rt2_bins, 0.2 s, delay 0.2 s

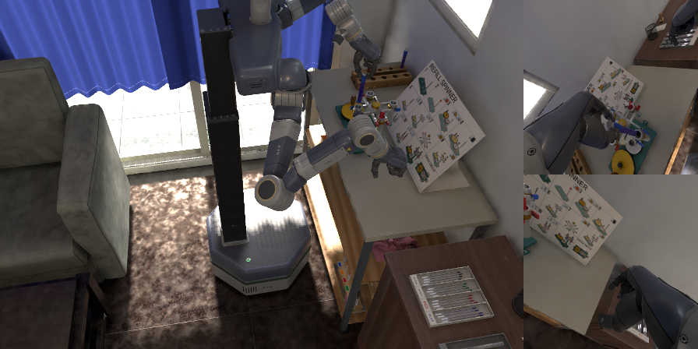R 343 -424 1041, 0 0 -100, 100 0 0, 33, tips 15 14 124, 15 79 125, 7 44 74, -10 40 66, -22 40 60. L 371 -77 1148, 1 1 -100, -86 52 -1, 4, tips 15 -34 124, 16 -60 125, 6 -45 63, -10 -42 56, -22 -42 51. Base. Camera -170 -1250 2069, 10 65 -75, 99 -17 -2

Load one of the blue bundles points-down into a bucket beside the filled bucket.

0 128 128 128 128 128 128 168 128 128 128 128 128 128 128 128 128 128 128 128 128 128 128 127 128 127 128 128 128 255 128 128 128 128 128 128 128 128 128 128 128 128 128 128 128 128 128 128
